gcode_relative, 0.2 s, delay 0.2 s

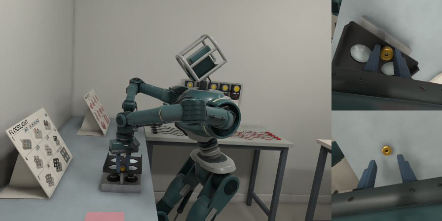R 348 -210 86, 0 1 -100, 95 -30 0, 42. L 466 156 106, 0 -1 -100, 100 4 0, 27. Base. Camera 752 1159 574, -41 -89 -20, -91 40 9

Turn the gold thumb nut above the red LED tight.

T2 G91 G1 X0.6 Y0.1 Z-0.3 A0.0 B0.0 C-6.2 S14.7
